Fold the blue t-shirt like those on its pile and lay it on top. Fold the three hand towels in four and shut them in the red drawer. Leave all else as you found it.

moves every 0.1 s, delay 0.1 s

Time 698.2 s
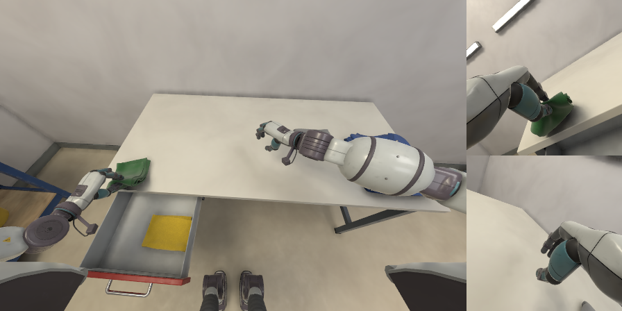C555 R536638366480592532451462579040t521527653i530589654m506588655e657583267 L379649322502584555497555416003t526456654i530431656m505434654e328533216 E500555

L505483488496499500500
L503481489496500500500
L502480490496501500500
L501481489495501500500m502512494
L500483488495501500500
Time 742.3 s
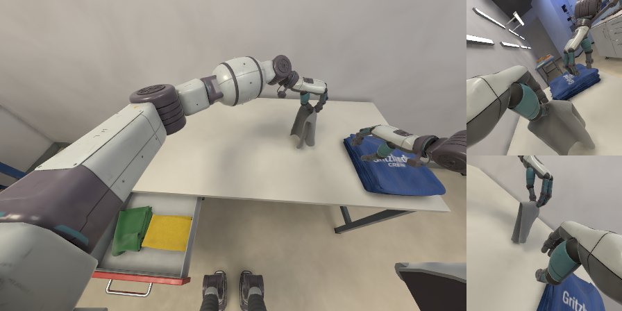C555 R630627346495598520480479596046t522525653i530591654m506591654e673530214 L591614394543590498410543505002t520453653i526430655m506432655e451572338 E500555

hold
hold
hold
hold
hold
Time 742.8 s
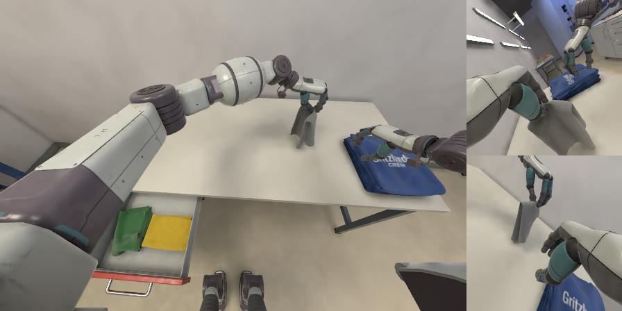C555 R630627346495598520480479596046t522525653i530591654m506591654e673530214 L591614394543590498410543505002t520453653i526430655m506432655e451572338 E500555

L491499496500500502500
L482498492500500503500
L472496488500500505500
L464495484500500507500e462478503
L461494482501500507500e460474502
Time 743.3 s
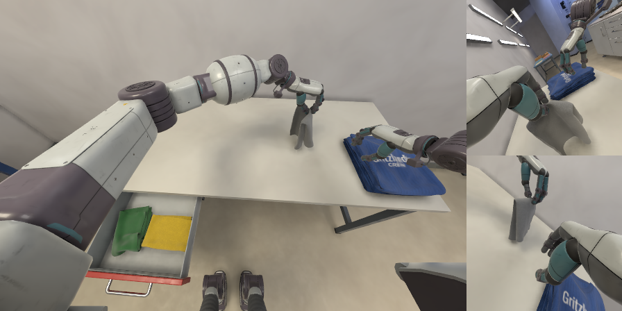C555 R630627346495598520480479596046t522525653i530591654m506591654e673530214 L584614390538592498408538505002t520454653i526430655m506432655e443569339 E500555

L461496481500500507500e462476500
L461498482499500508500e465478498
L461498482499501508500e467478497
L462497482500501508500
L462498482500501508500
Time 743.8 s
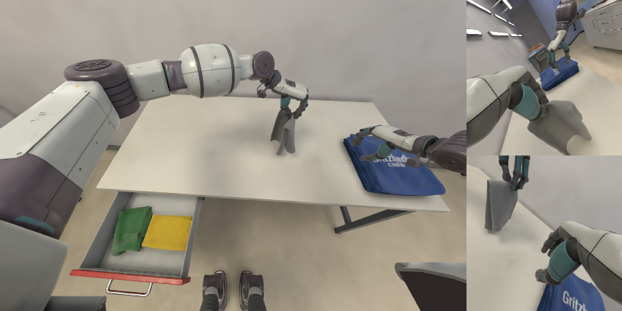C555 R630627347495598520480479596046t522525653i530591654m506591654e673530214 L562612381525597499403525505002t520454653i526431655m506433655e422556339 E500555

L461499482500500508500
L461500481499500507500e469480492
L462499481499500506500
L462499481499499506500
L461499482499499506500e471484487
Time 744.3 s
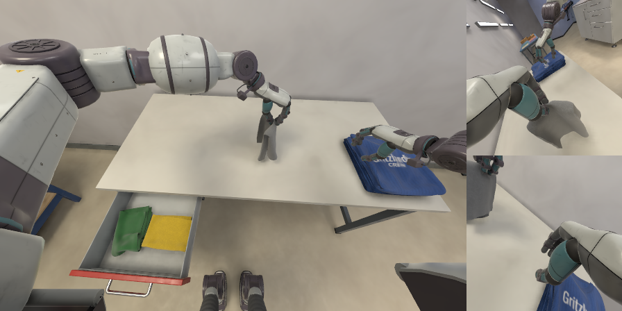C555 R630627346495598520480479596046t522525653i530591654m506591654e673530214 L541612371513599500401513505002t520454653i526431655m506433655e404545334 E500555

L461500481499500506500e472483487
L462499481500500506500
L462502481500499507500
L462499482500499507500
L463499482499499506500e474488483
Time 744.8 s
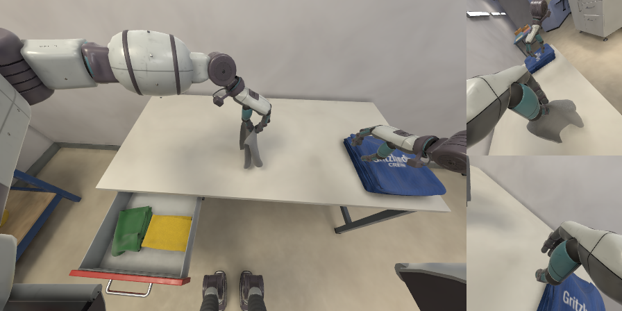C555 R630627346495598520480479596046t522525653i530591654m506591654e673530213 L520612360503600501400503503002t519454653i526431655m506433655e388538326 E500555

L469500485499500505500e479489486
L478499489500500504500
L489501494
hold
L501500501499500501500
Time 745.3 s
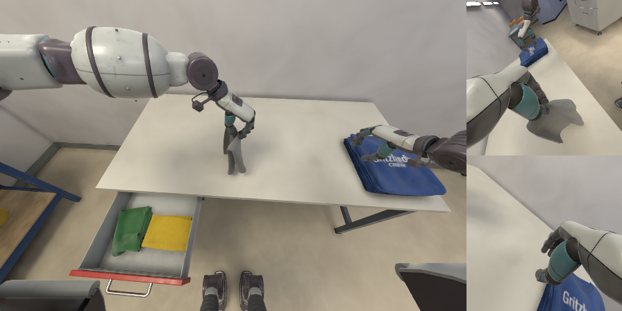C555 R630627346495598520480479596046t522525653i530591654m506591654e673530214 L505612353496600501400496502002t519454653i526431655m506433655e378534320 E500555

hold
hold
hold
hold
hold
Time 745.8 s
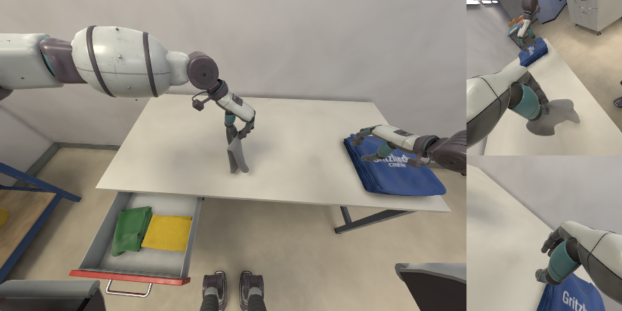C555 R630627346495598520480479596046t522525653i530591654m506591654e673530213 L505612353495600500400495502002t519454653i526431655m506433655e378533320 E500555

hold
hold
hold
hold
hold
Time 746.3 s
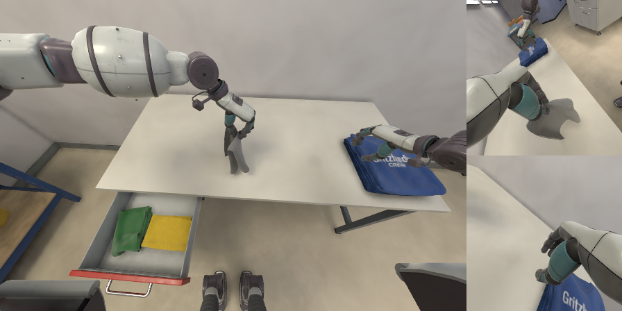C555 R630627346495598520480479596046t522525653i530591654m506591654e673530213 L505612353495600500400495502002t519454653i526431655m506433655e378533320 E500555

hold
hold
hold
hold
hold
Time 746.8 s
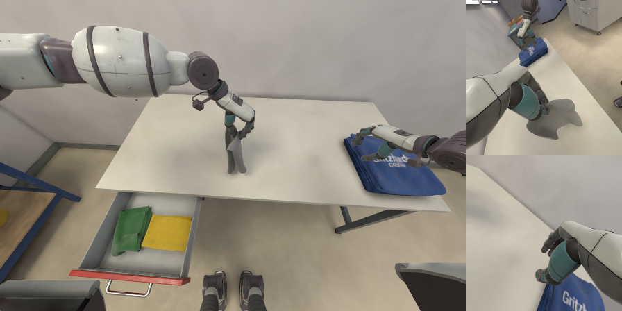C555 R630627346495598520480479596046t522525653i530591654m506591654e673530213 L505612353495600500400495502002t519454653i526431655m506433655e378533320 E500555

hold
hold
hold
hold
hold
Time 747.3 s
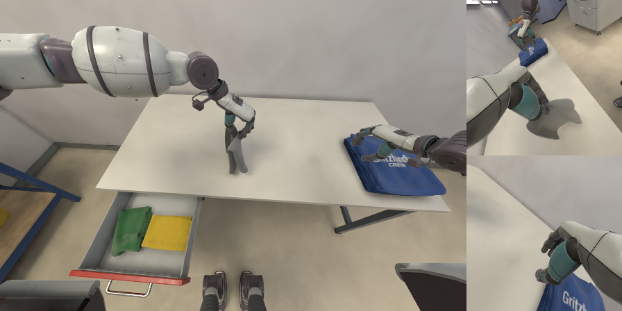C555 R630627346495598520480479596046t522525653i530591654m506591654e673530213 L505612353495600500400495502002t519454653i526431655m506433655e378533320 E500555

hold
hold
hold
hold
hold
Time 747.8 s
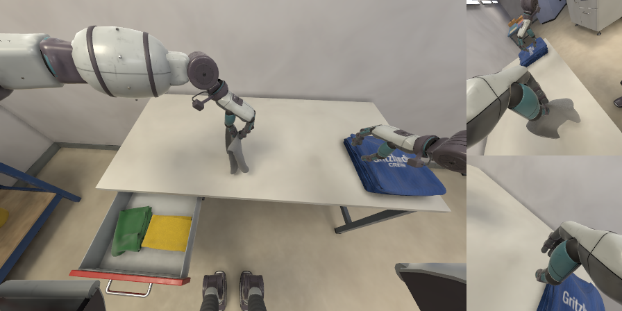C555 R630627346495598520480479596046t522525653i530591654m506591654e673530213 L505612353495600500400495502002t519454653i526431655m506433655e378533320 E500555

hold
hold
hold
L495501496500500499500
L489502491500501497500
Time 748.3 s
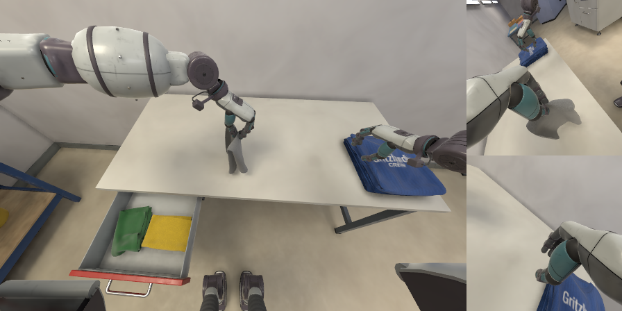C555 R630627346495598520480479596046t522525653i530591654m506591654e673530213 L505612353495600500400495502002t519454653i526431655m506433655e378533320 E500555

L481503487500501495500
L476503485500501494500
L474505485500501493500
L475506486499502493500e471513472
L475506488499502493500e474513472
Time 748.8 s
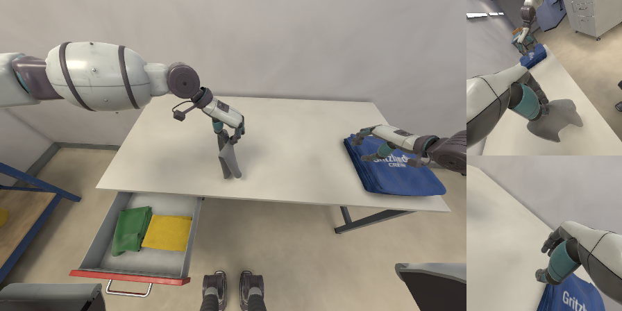C555 R630627346495598520480479596046t522525653i530591654m506591654e673530213 L496613347504600501400504504002t520454653i526431655m506433655e365540309 E500555

L475506491499501493500e475513471
L474509492499500494500
L473508494499500494500
L473510494499500494500
L473510495500500494500
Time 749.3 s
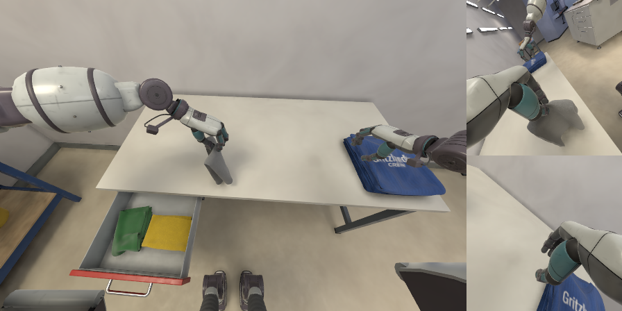C555 R630627346495598520480479596046t522525653i530591654m506591654e673530214 L482617342517599499402517506002t520454653i526431655m506433655e351547293 E500555

L473511496500500494500
L473511496499500494500m501513493e485508473
L473512496499500494500e487507475
L474512497499500495500e488507476
L474514497499500495500e490507478
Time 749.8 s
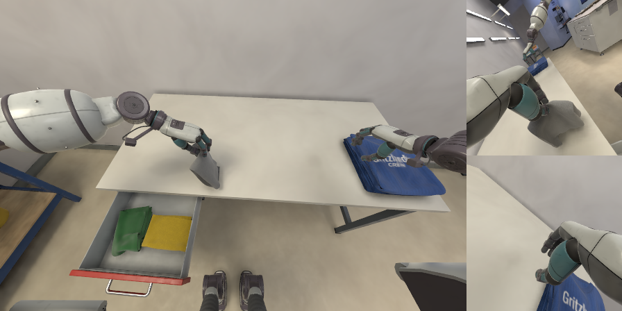C555 R630627346495598520480479596046t522525653i530591654m506591654e673530214 L468623339528596499404528506002t519454653i526431655m505433655e342553278 E500555

L475513497500500495500
L475515496499500496500
L475514497499500496500
L475515497500500495500
L475516496500500495500
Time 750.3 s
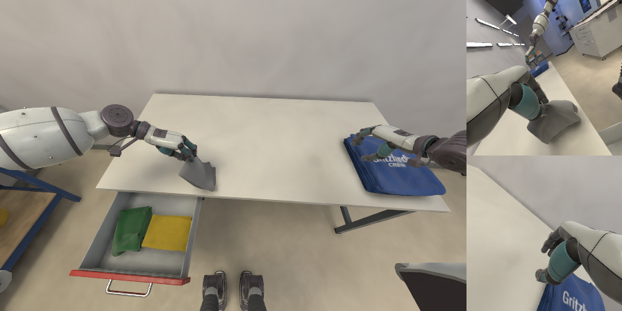C555 R630627346495598520480479596046t522525653i530591654m506591654e673530214 L455630337537593498407537505001t519453653i526431655m505433655e337556266 E500555

L477516495
L477516495499500498500
L478516495499500498500
L478517494500500498500e497500490
L477517495500500498500e498499492
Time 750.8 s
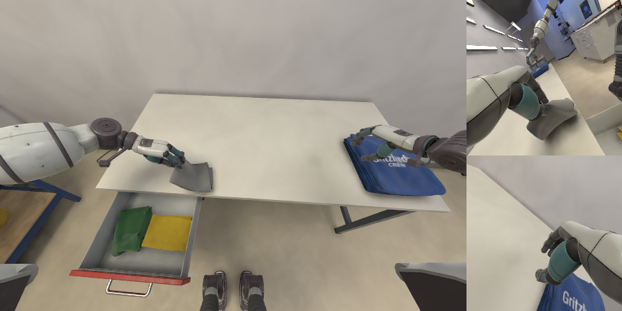C555 R630627346495598520480479596046t522525653i530591654m506591654e673530214 L442639335543590498410543505001t519453653i526431655m505433655e335558258 E500555

L477517495500500498500i503526489e498501492
L478517494499501498500e498502493
L478518494499501498500e499504495
L478516495e499502495
L478517495500500499500e499502495
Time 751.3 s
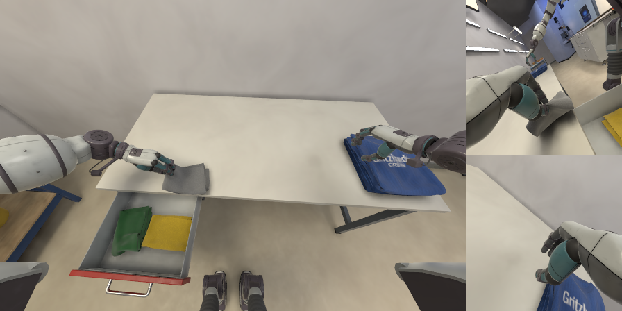C555 R630627346495598520480479596046t522525653i530591654m506591654e673530214 L430648332546589497412546506001t519453653i526430655m505433655e334559254 E500555

L478517495e499501495
L477516495
L477516496
L477516497
L477514499500500502500
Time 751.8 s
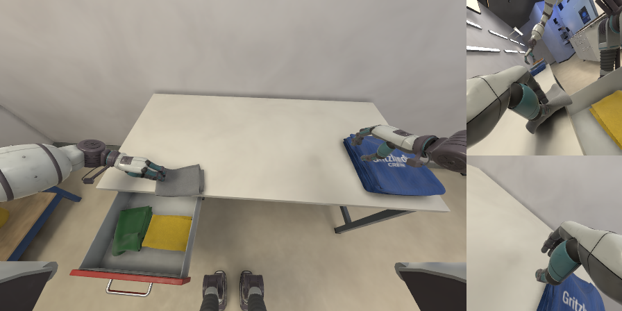C555 R630627347495598520480479596046t522525653i530591654m506591654e673530214 L418657329547588498412547506001t519453653i526430655m505433655e333560252 E500555

L477512500500500503500
L481509500500500503500
L486507500
L493503500
L498501500500500501500
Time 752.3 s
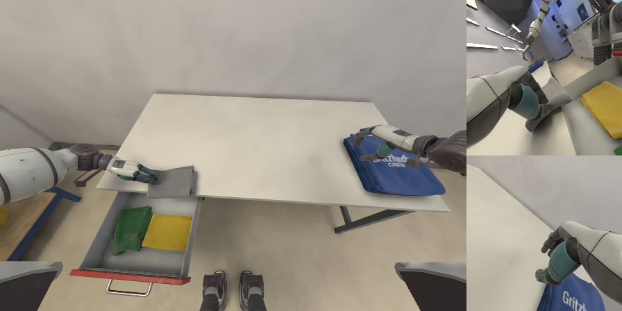C555 R630627347495598520480479596046t522525653i530591654m506591654e673530214 L407663329545589498411545506001t519453653i526431655m505433655e333561251 E500555

L500500500
hold
hold
L499500501t506465485i503525489m501512494
L498500501500500501500t504482493i503511495m501501497
L498501500500500502500t502508499i503488500m501486499
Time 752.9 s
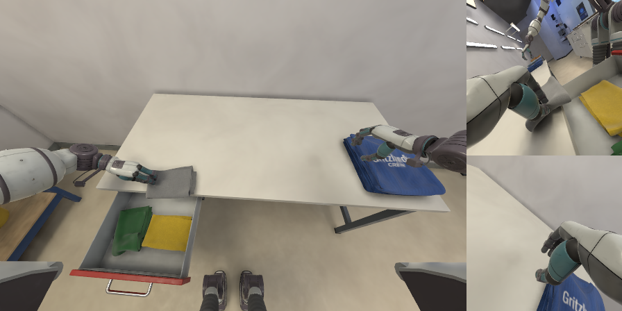C555 R630627347495598520480479596046t522525653i530591654m506591654e673530214 L406663329544590498410544506001t520453653i527431655m505433655e333561251 E500555

L499501500500500502500t501523500i501478500m501479500
L499500500500500502500t501526500i501477499m500482499
L498500500500500502500m500486500
L498500500500500502500t500506500i500495499m500493500
L498501500500500502500
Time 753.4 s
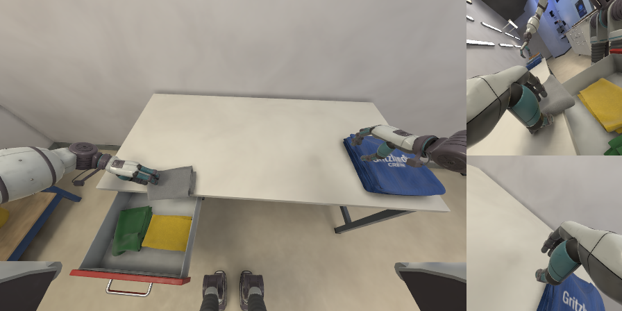C555 R630627347495598520480479596046t522525653i530591654m506591654e673530214 L405663329540591498409540506048t522477653i530407654m506410654e333560250 E500555

L498501500500500502500i500501501
L498500500500500502500t500499500
L498500500500500502500
L498500500501500502500i500501500
L498500500501500502500
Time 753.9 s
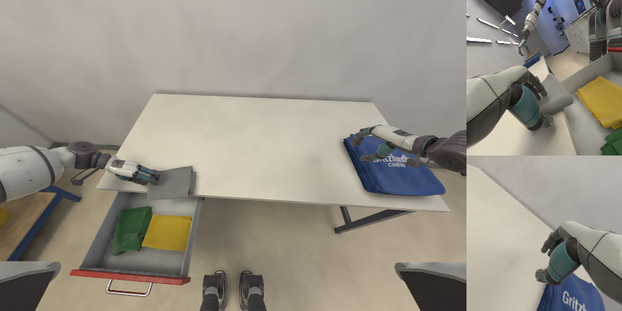C555 R630627347495598520480479596046t522525653i530591654m506591654e673530214 L404664329537593498407537506051t522478653i530406655m506407654e333559250 E500555

L499500500500500502500
hold
hold
hold
R491500501501500500500t500496500i500504500m500504500 L498495500500499502500t500503500i500497500m500497500
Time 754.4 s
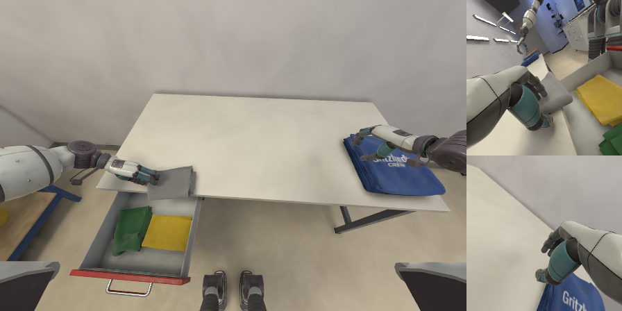C555 R630627347495598520480479596046t522525653i530591654m506591654e673530214 L403664329535594498406535506050t522478653i530407655m506407654e332559250 E500555

R480501502t500495500i500505500m500505500 L496490500500498503500
R468501504502499500500 L494484499500496504500
R459502504503499500500 L495482499500496504500t500501500
R455502504503499501500 L495482500501496505500
R455503504502499501500 L497485500500495505500
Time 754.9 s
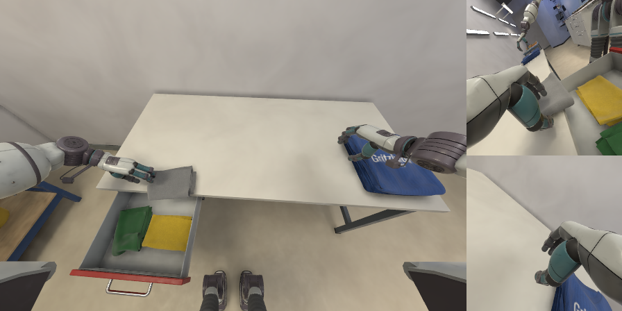C555 R615628348495597524479476595055t521520653i530596654m506596654e673535218 L401657329528596500404528501056t522480653i530404655m506404654e331555245 E500555

R455503503502499500500 L499488499499493504500
R455504503502500500500 L502492500499490503500
R455504502502500501500 L504493500500489503500
R455505501502500501500 L506493500500489503500
R456505502502500500500 L506493500499489503500
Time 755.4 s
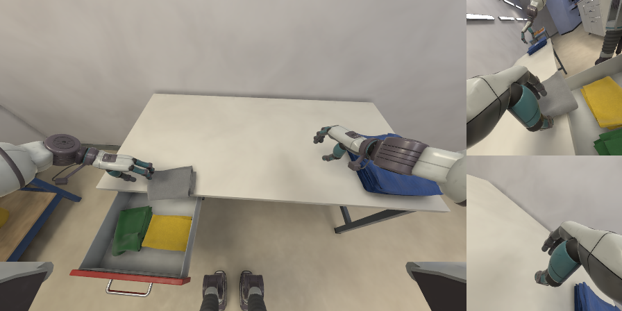C555 R591630350493596527479472594055t521520653i530596654m506596654e674544230 L401652329521598503403521485056t522480653i530404655m506404654e329549238 E500555

R455505502502500500500 L507494500499489502500
R455506501502500500500e493521535 L508495501500489502500
R455507501502500500500 L508496500500489502500
R455506502502500500500 L508497500500489503500
R455507500502500501500 L507497500499489503500
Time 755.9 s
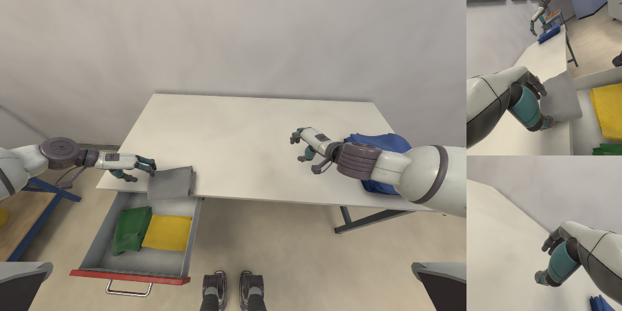C555 R566633351493595531479469593055t521520653i530596654m506596654e670556247 L405649329515599505408515464056t522480653i530404655m506404654e329546233 E500555

R456506500 L507497500499489502500
R456507500502499500500e482527537 L506498500500489502500
R456507500502499500500e479527537 L504499499501489501500
R457507498502500500500e477529535 L503499499501489500500
R457506495503501500500e475531532 L502500498502489499500
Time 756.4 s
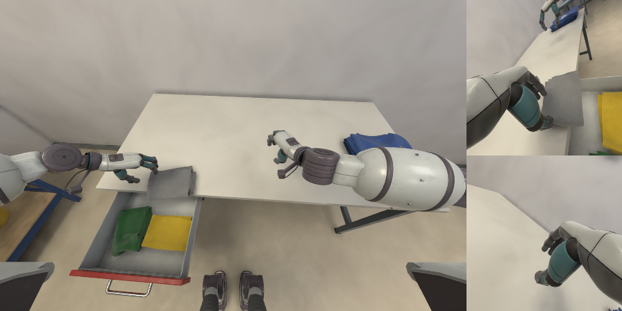C555 R543636351492594534479465591055t521520653i530596654m506596654e661571267 L407648329510599506417512445056t522480653i530404655m506404654e328544229 E500555

R457507492503500501500e472532529 L502501497502490498500
R457507489503500501500e471532527 L501500497502490498500
R458508487e469533526 L502501496502489498500
R458507485503500500500e466534524 L501501495502489498500
R458508483503500500500e464534522 L501501494502490498500
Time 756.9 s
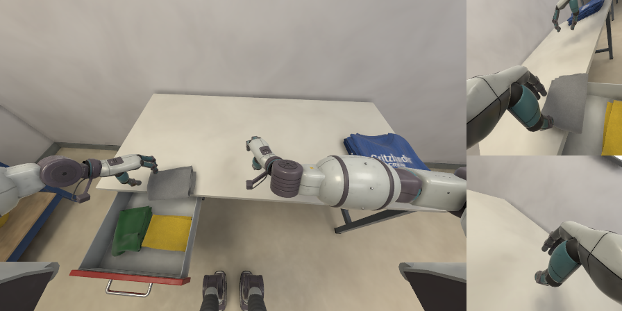C555 R519640346491592538480461590055t521520653i530596654m506596654e646588283 L408649328511599511430516430056t522480653i530404655m506404654e328542225 E500555

R460507482503501500500e464532519 L501501495502490499500
R462507483e464530516 L501501495502491499500e500502489
R463507483502500501500e463530513 L501500495502491498500e500505487
R462508483502500501500e462530512 L501501494502489498500
R461507483503500500500e459529511 L501501493503489498500
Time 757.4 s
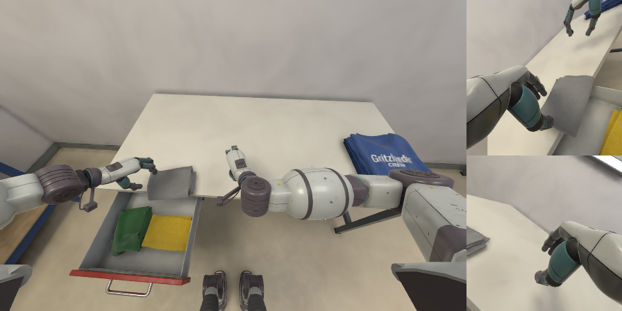C555 R498644337491590542482457588055t521520653i530596654m506596654e627605292 L409649325511598516444520420056t522480653i530404655m506404654e328541220 E500555

R460507483503500500500e456528510 L500501494504491498500
R460508483503501499500e455527509 L499503493505492498500
R462508484e455525507 L498503493507494499500
R463507484502500498500e455522505 L499503493508495499500e503512480
R462508482503500498500e453522504 L499505491509495499500e503514479
